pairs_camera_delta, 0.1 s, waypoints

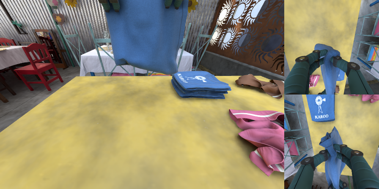R 71 -225 224, -2 71 71, 1 71 -71, 2, tips 0 -7 145, 12 10 147, -12 14 145. L -70 -219 226, 0 71 70, 0 -70 71, 0, tips 0 0 143, 12 -17 146, -12 -18 145. Base. Head 0 35. Camera 1057, 0 -82 -57

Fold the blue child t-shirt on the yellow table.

R: position x=+1 y=+0 z=+0 rotation rx=+0.0 ry=-0.2 rz=+0.0 grip=-1 thumb thumb_x=+0 thumb_y=+24 thumb_z=-14 index index_x=+0 index_y=-20 index_z=-9 middle middle_x=+0 middle_y=-15 middle_z=-6 | L: position x=+1 y=-1 z=+0 rotation rx=+0.0 ry=+0.0 rz=+0.1 grip=-1 thumb thumb_x=+0 thumb_y=-18 thumb_z=-12 index index_x=+0 index_y=+18 index_z=-7 middle middle_x=+0 middle_y=+15 middle_z=-5 | base forward=+0 left=-51 turn_left=+0.0 | head pan=-0.3 tilt=-0.3
